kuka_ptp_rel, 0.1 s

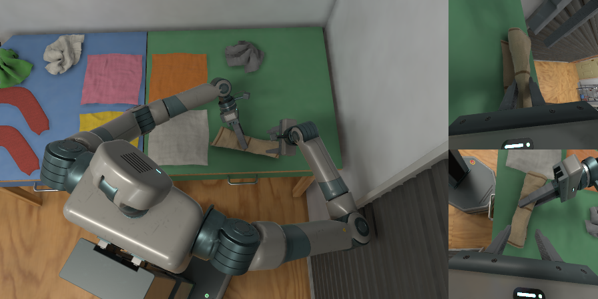R joints 40 47 -55 108 70 -73 -67, 547 -195 929, 7 40 -91, 90 37 23, 66. L joints 39 6 -50 61 82 -85 -23, 523 -101 855, -43 -62 -65, -66 -27 70, 27. Torso joints 876. Base. Camera -28 -256 2357, 31 14 -94, 43 -91 1

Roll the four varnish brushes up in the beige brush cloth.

R: PTP_REL {A1 -1.05, A2 0.57, A3 0.14, A4 1.01, A5 -1.26, A6 1.43, A7 0.17}
L: PTP_REL {A1 0.52, A2 -1.10, A3 0.93, A4 -4.36, A5 2.01, A6 -1.52, A7 -2.24}
L: GRIP(22.6)
